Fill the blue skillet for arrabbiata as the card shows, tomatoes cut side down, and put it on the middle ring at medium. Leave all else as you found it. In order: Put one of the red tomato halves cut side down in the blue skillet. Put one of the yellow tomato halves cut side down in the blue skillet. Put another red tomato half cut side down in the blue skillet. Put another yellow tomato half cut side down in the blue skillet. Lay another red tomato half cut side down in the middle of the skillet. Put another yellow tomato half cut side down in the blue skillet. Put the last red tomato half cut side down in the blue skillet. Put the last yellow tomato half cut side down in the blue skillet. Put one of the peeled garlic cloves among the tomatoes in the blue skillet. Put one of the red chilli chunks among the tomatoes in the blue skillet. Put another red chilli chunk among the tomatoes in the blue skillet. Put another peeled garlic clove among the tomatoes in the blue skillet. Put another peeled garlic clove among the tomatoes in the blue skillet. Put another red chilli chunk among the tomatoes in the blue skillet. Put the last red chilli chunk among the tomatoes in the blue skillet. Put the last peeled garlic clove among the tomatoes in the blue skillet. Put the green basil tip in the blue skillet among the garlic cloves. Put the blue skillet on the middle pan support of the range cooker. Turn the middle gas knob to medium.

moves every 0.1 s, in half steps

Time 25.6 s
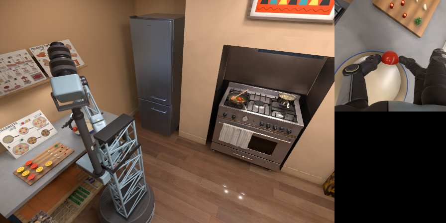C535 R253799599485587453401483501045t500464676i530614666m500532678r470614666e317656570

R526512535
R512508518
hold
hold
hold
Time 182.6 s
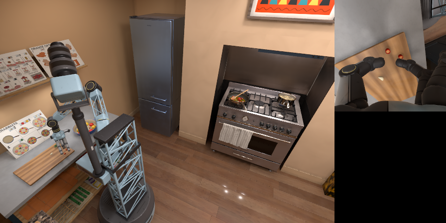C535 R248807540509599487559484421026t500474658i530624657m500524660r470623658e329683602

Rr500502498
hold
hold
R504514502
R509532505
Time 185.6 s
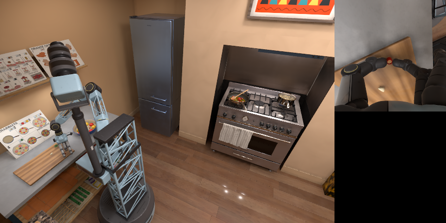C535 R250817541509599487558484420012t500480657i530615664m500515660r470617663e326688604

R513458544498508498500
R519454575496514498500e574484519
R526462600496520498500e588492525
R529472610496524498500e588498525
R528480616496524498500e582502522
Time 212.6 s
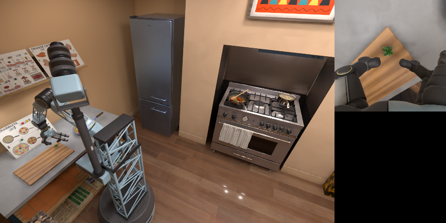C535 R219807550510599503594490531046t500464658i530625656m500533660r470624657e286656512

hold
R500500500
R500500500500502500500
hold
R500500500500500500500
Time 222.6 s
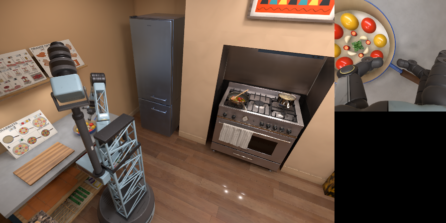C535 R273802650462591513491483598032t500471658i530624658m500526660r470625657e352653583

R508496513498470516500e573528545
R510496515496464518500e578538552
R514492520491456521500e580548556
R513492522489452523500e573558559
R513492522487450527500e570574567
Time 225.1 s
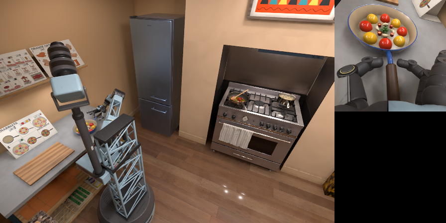C535 R281814660449556435416483551032t500471658i530623658m500526660r470625657e374715624

R500522500
hold
hold
hold
Rt500502500m500498500
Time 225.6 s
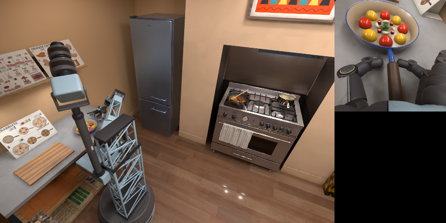C535 R281816660449556435416483551032t500471658i530623658m500526660r470625657e374716625

R500500500t500505500m500495500
hold
Rt500504500m500495500
Rt500503500m500495500
Rt500503500m500495500
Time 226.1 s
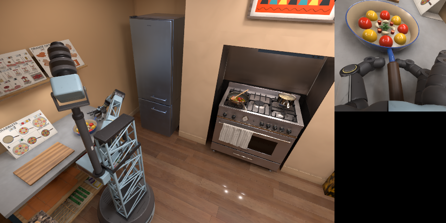C535 R281816660449556435416483551020t500476658i530623658m500519660r470625657e374716625

Rt500503500m500495500
Rt500504500m500495500
Rt500504500m500495500
Rt500504500m500495500
Rt500504499m500495500
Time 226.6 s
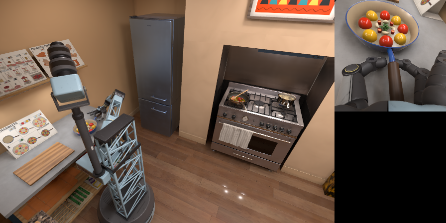C535 R281816660449556435416483551008t500481658i530623658m500512660r470625657e374717625

Rt500505499m500495500
Rt500505500m500495500
Rt500504500
Rt500504500
Rt500505500
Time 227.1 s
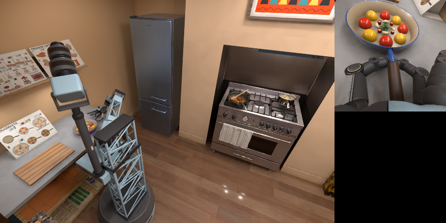C535 R281816660449556435416483551000t500486658i530623658m500507660r470625657e374717625

Rt500505500
Rt500501499m500498499
Rt500501498i500498501m500496498r500496503
Rt500501498i500496503r500494505
R500500500498500500500i500496503r500493506
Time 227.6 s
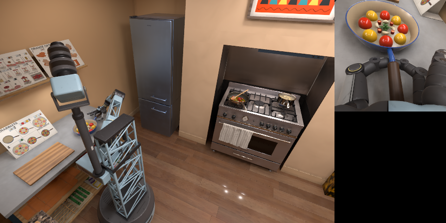C535 R281816660449556435416483551000t500488658i530619662m500507660r470621660e374717625

R500498500i500499501m500496498r500492506
R502498502494502501500r500493505
R502496502492504503500i500502498
R502494502492504503500r500497502
R502492502492504503500t500501499m500497498r500497502
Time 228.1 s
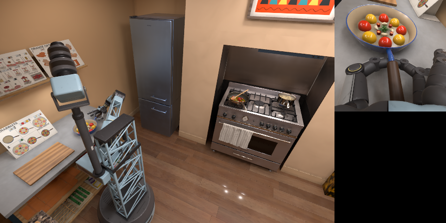C535 R281815661447552433417485554000t500487658i530616664m500507661r470612666e374719625

R502492502i500497502
R502488500t500507496i500495503m500488493r500499500
R500482500496500502500t500512492i500494504m500480486r500498502
R500474500t500516489i500492505m500474480r500493504
R500468500i500492505r500492505
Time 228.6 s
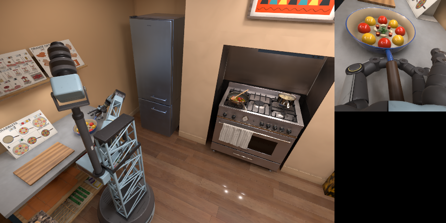C535 R282813661447553434418485555000t500488658i530609669m500505661r470607670e375717625

R500458498t500517490i500492505m500475481r500492505
R500454498i500492505r500492504
R502448500487500507500t500517489i500492504
R502454500487500507500
R502466500i500496502m500474480r500496502
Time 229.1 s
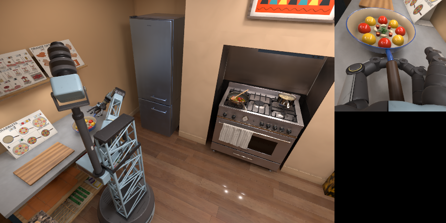C535 R282803661447553434418484554000t500488658i530597675m500506661r470598675e376710623

R500482498i500497501
hold
hold
R500494500487500505500
R500494500485500506500
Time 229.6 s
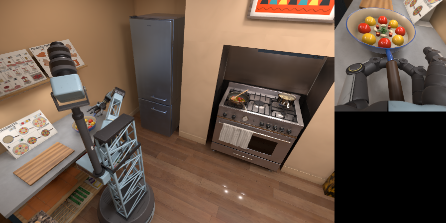C535 R282802661447553434418485554000t500488658i530595676m500506661r470595676e376709623

R500494498485500506500
hold
R500494500487500505500
R500494500
hold
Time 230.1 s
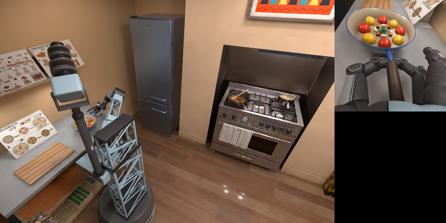C535 R281802661446551433418485555000t500488658i530595676m500506661r470595676e376711623

R502494498487500507500
hold
R500490496
R499482490
R496470481489502505500
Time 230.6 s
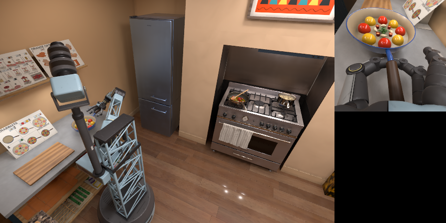C535 R281800660446550432418485555000t500488658i530595676m500506661r470595676e376710623

R495458475490504503500
R492440463488504503500
R492424451487504505500
R489416444487506505500e529426463
R487412442487506505500e527424459
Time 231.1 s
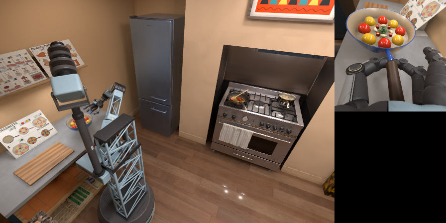C535 R278784649443550435421486559000t500488658i530595676m500506661r470595676e380693616

R485412440487506505500e529430457
R485416438487504505500e530436455
R486416434487504505500e526436453
R484420430487506505500e528436451
R483426425489506507500e528440451
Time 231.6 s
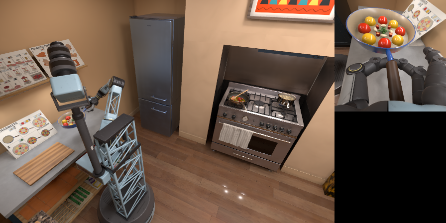C535 R274764631439551439424487564000t500488658i530595676m500506661r470595676e384672602

R483434423489506507500e526444449
R480444417487506507500e524450449
R478454413487508507500e524452451
R479464409487508507500e522456452
R479474405489508505500e521462456
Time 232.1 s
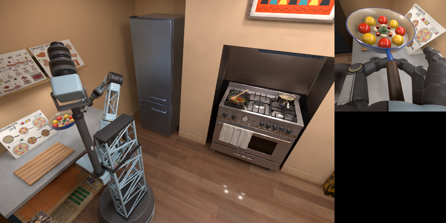C535 R268752608435550443430487570000t500488658i530595676m500506661r470595676e386654586

R478484403489508505500e519468460
R476488402489508507500e516470464
R478492403489508507500e516474468
R477494405489508507500e516478472
R480496415489508507500e517484478
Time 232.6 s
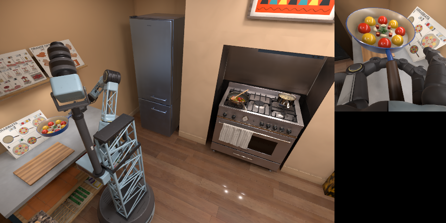C535 R262751585431551449435487575000t500488658i530595676m500506661r470595676e386644572

R484496430489506507500e518490488
R490494448489504507500e518498498
R494494467e521504509
R498494484e520508515
Re522514519
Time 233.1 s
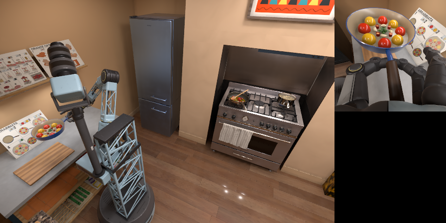C535 R259751573429551451438488578000t500488658i530595676m500506661r470595676e385640566

Re523514523
R502496500491500509500e523514525
R500496500491500511500e523514525
Re523514523
Re521514523
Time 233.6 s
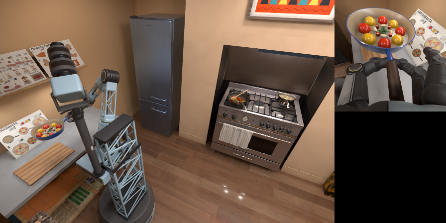C535 R259751572428550451438487578000t500488658i530595676m500506661r470595676e385640566

Re521514525
Re522514521
Re522514521
Re522512521
Re522512521 B500500499
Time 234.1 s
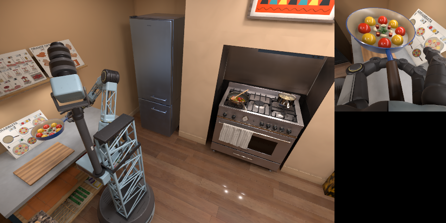C535 R259751573428550451438487578000t500488658i530595676m500506661r470595676e385640566

R502494500491500509500e521510523 B500500496
Re522512521 B500500492
Re524514521 B500500486
Re523516523 B500500482
Re524516521 B500500477
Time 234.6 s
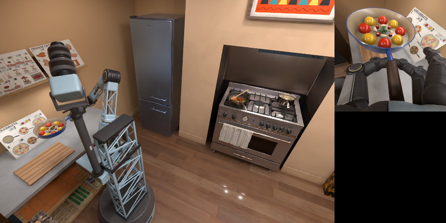C535 R262751578426550455442486580000t500488658i530595676m500506661r470595676e388640566

R504496502e523514523 B500500473
Re524516521 B500500468
Re524514519 B500500465
Re524514519 B500500461
Re524514519 B500500456
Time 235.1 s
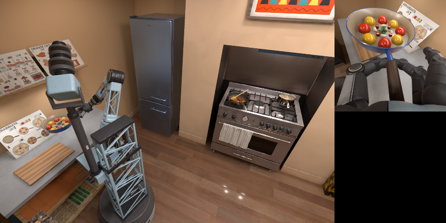C535 R274751593421550465452486587000t500488658i530595676m500506661r470595676e396640565

Re524514517 B500500452
Re526514517 B500500448
R502494500e526512517 B500500445
Re526514515 B500500441
Re527514513 B500500438
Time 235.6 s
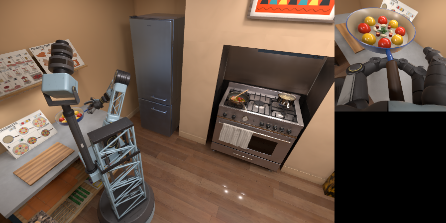C535 R295751613415550481471486595000t500488658i530595676m500506661r470595676e409640561

R502496500493500509500e526512515 B500500435
Re527514511 B500500432
Re527514509 B500500429
Re529514508 B500500427
Re530514506 B500500425
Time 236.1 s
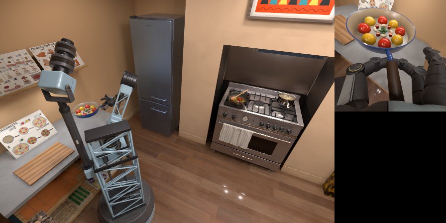C535 R328751632414550503496486599000t500488658i530595676m500506661r470595676e425640553

R502494498e530514506 B500500423
R502494498495500511500e530512506 B500500420
Re530514502 B500500418
Re530514502 B500500417
Re530514500 B500500417
